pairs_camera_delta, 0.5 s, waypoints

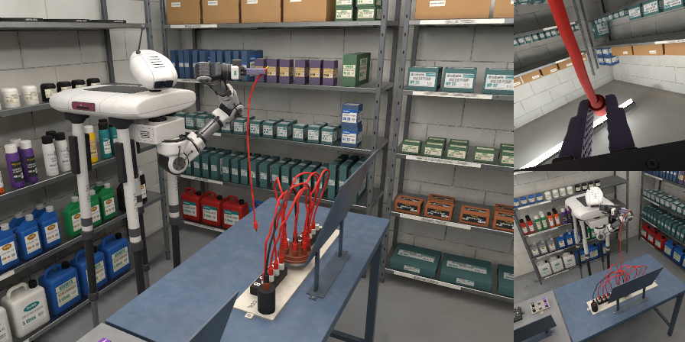R 18 -386 1641, 99 -5 12, -13 -32 94, 15. Base. Camera 835, -1 -95 -31

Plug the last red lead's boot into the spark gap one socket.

position x=+0 y=+0 z=+1 rotation rx=-0.1 ry=-0.9 rz=+0.3 grip=-15 | base forward=-36 left=-84 turn_left=+0.0
